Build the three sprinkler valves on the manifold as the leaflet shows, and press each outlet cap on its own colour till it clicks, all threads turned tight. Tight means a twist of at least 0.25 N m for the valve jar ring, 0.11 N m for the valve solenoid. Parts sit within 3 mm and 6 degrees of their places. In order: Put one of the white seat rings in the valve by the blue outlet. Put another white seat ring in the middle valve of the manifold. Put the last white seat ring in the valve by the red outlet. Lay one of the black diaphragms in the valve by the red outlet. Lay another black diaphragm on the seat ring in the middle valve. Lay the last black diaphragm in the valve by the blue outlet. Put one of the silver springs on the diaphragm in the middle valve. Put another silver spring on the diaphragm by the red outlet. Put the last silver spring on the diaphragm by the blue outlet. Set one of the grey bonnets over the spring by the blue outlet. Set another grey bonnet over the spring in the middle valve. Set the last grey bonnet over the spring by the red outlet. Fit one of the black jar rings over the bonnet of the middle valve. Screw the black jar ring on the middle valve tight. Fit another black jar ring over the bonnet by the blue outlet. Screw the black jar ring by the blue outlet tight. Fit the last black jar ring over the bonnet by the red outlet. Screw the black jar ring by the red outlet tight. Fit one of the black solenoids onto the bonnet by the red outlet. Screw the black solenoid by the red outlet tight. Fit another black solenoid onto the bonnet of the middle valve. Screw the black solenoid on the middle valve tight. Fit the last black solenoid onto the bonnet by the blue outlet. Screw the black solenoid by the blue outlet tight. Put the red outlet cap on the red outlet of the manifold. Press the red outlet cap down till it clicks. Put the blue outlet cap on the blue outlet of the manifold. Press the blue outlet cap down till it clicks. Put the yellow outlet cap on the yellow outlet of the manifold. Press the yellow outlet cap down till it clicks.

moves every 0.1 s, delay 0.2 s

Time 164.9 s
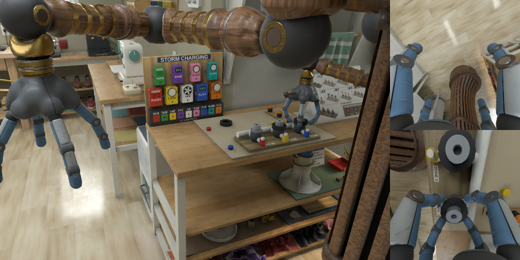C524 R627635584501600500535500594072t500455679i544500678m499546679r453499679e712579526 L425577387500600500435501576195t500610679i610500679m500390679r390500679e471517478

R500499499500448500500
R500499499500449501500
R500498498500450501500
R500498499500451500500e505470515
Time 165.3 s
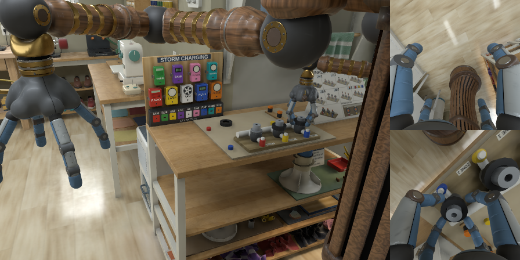C524 R627635584501600500447501585074t500453679i546500678m500547679r453500679e718564533 L425577387500600499435501576195t500610679i610500679m500390679r390500679e471517478

R500499499500450500500
R500499499500450500500
R500498499500450500500
R500498499500451500500
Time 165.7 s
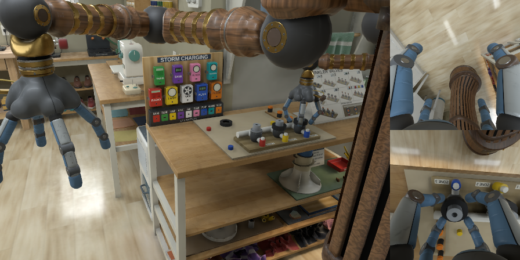C524 R627635584501600500403500523074t500453679i546500678m500547679r453500679e720551539 L425577387500600499435501576195t500610679i610500679m500390679r390500679e471517478

R500499498500452500500
R500499498500452500500e498474512
R500498499500452500500
R500498499499452500500
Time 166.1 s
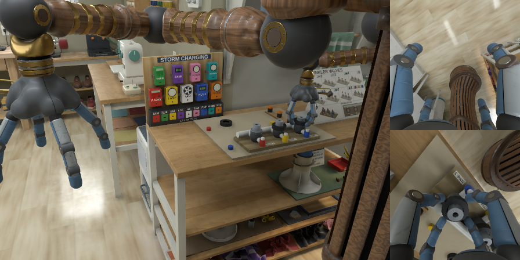C524 R627635584500600501409501458074t500453679i546500678m500547679r453500679e720540544 L425577387500600499435501576195t500610679i610500679m500390679r390500679e471517478

R501499499500452500500
R500499499500453501500
R500498498500453501500t500504500i496500500m500495500r505500500
R500498499500452500500
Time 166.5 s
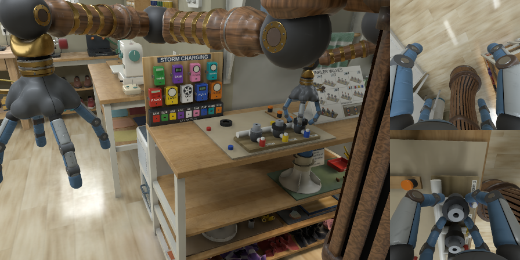C524 R627635584500600500471500404074t500453679i546500678m500547679r453500679e719529548 L425577387500600499435501576195t500610679i610500679m500390679r390500679e471517478

R500498499500456500500t500504500
R500499499500475500500t500504500i496500500m500495500r505500500
R500499499500497500500t500504500i501500500m499500500r505500500
R500499499500522500500t500504500m501500500e501507499
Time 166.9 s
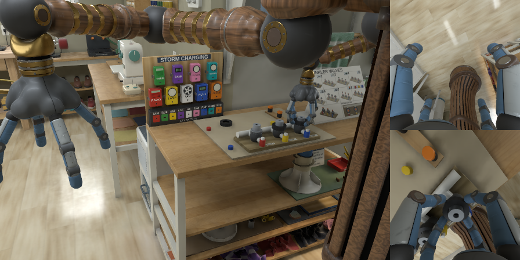C524 R627635584500600500541500409066t500457679i544500678m500543679r458500679e717521552 L425577387500600499435501576195t500610679i610500679m500390679r390500679e471517478

R500499499501541500500t500499500i500501500m500498500r501500500
R500499499501548500500t500503499i494500499m500492498r505499498
R501500498500548500500t500506497i488500497m499487496r510499496
R500500498500548500500t500509497i486500496m500485495r513500495
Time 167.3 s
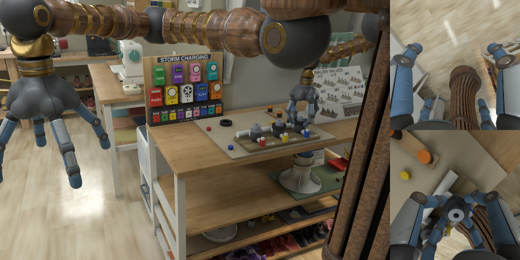C524 R627635584500600500516500401064t500460679i544500679m500543679r461500679e717523551 L425577387500600499435501576195t500610679i610500679m500390679r390500679e471517478

R500499499500548500500m500487495
R499499499500548500500e501520494
R499499498500548500500
R499499498500547500500
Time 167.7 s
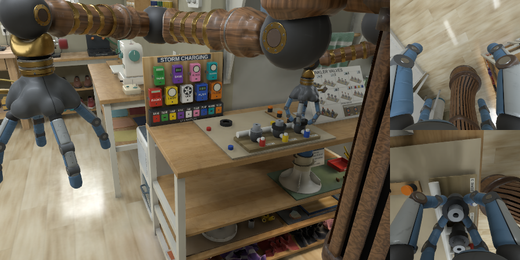C524 R627635584500600500445500417060t500461678i541499678m500540679r462500678e720534546 L425577387500600499435501576195t500610679i610500679m500390679r390500679e471517478

R499499498500548500500
R499499498500549500500
R499499498500549500500
R498499498500550500500
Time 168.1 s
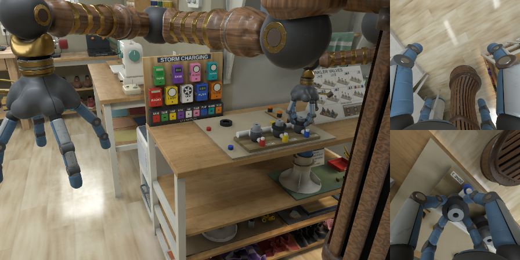C524 R627635584500600500406500467060t500461679i541499678m500540679r462500678e721544542 L425577387500600499435501576195t500610679i610500679m500390679r390500679e471517478

R498499498500550500500e495527490
R498499498501550500500
R498499498501550500500
R498499499500550500500
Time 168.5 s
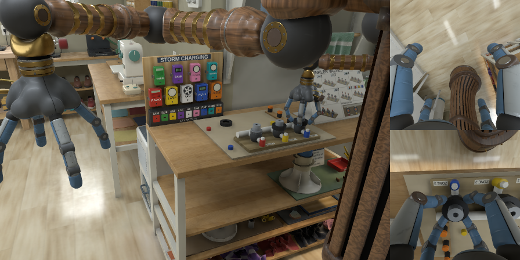C524 R628635584501600500414501551060t500460679i541499678m500540678r462499678e720556537 L425576387500600499435501576195t500610679i610500679m500390679r390500679e471517478

R498499499500551500500e489531489
R498499499501552500500
R498499499501552500500
R498499499501552500500t500509496i489502496m501489496e483533486
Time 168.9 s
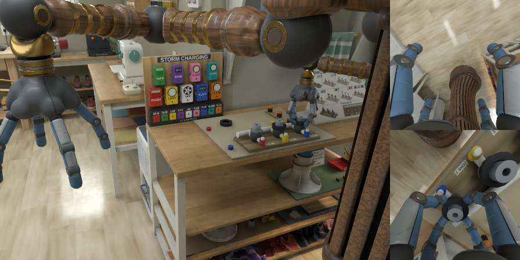C524 R628635584501600499475501597060t500460679i541499678m499540678r462499679e716569530 L425577387500600499435501576195t500610679i610500679m500390679r390500679e471517478

R497499499501553500500
R498499500501555500500e477534486
R498499500501555500500
R498499500501551500500e473531487
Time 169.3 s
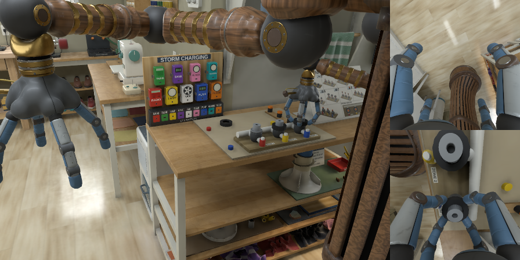C524 R628635584500600499544501590060t500461678i540500678m499540678r461499679e709585523 L425577387500600499435501576195t500610679i610500679m500390679r390500679e471517478

R498499500501531500500i490499496m503488496
R499499500501510499500
hold
hold
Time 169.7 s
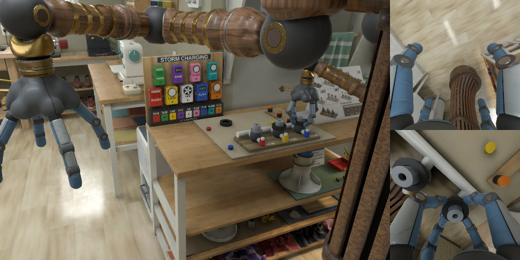C524 R627635583499600499595501530060t500461678i540501678m499541679r461500679e700597516 L425577387500600500435501576195t500610679i610500679m500390679r390500679e471517478

R499499501500501501500t500506498i492500497m501490497r510500496e502496504
R499499501500500501500t500502499i497500499m500497499r504500499e507490507
R499499500501489500500t500499500i501500500m500501500r499500500e515480512
R499499500501477500500t500499500r499500500
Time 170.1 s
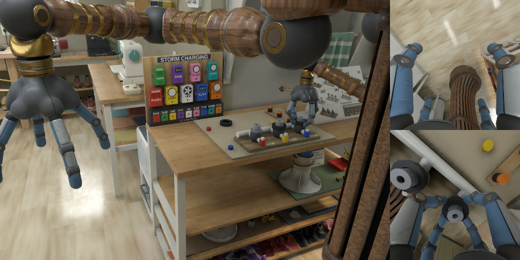C524 R627635583500600499596500528060t500461678i540500678m499541679r461500679e700597517 L425577387500600500435501576195t500610679i610500679m500390679r390500679e471517478

R499499500500471501500t500498500i502499500m501502500r499500500
R500499500500469501500t500497500i503500500m501502500r499501500e514479512
R500499499500462500500t500496500i504500500m501504499r497501499
R500499499500453500500i502500500
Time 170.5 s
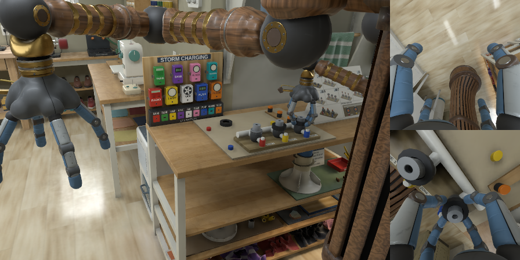C524 R627635584500600499585500553064t500460678i542500678m498543679r458499679e706589521 L425577387500600499435501576195t500610679i610500679m500390679r390500679e471517478

R500499499500448501500m500502500r498501499e516466518
R501498499500447501500r499501500
R501498499500448501500t500499500i501500500r499500500
R500499499500449500500e509468516
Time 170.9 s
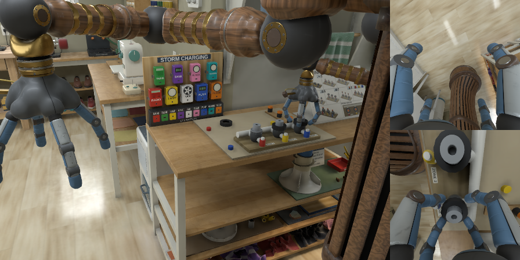C524 R627635584501600500532500595071t500456678i545500678m499547678r455500678e714575528 L425577387500600499435501576195t500610679i610500679m500390679r390500679e471517478

R500499499500450500500t500498501m501500500
R500499499499450500500i501500501r499500501
R500499499499450500500
R500498499500450501500r499500500e503471514
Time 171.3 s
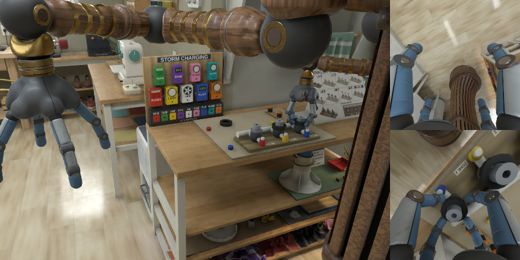C524 R627635584501600500454500589073t500455678i546500678m499547679r454500678e719561535 L425577387500600499435501576195t500610679i610500679m500390679r390500679e471517478

R500498498500450501500
R500498498500450500500
R500499499500450500500
R500499499500451500500e498474513
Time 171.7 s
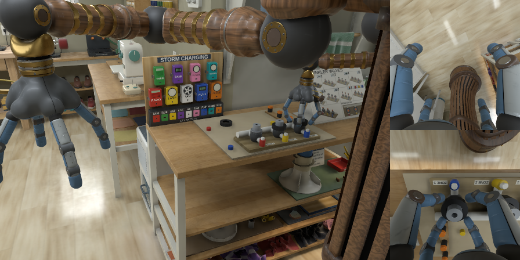C524 R627635584500600500405500531074t500454679i546500679m500547679r453500679e720548540 L425577387500600499435501576195t500610679i610500679m500390679r390500679e471517478

R500499499500452500500
R500499498500452500500
R500498499500452500500
R501498499500452500500
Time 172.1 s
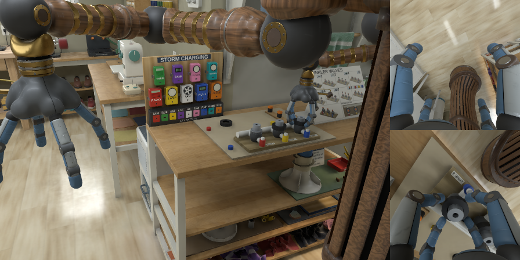C524 R627635584501600500410501456074t500454679i546500679m500547679r453500679e720537546 L425577387500600499435501576195t500610679i610500679m500390679r390500679e471517478

R500499499500452501500e495477510
R500499498500452501500
R500498499500452500500t500504500i496500500m500497500r503500500
R500498499500453500500t500506500i494500500m500495500r504500500
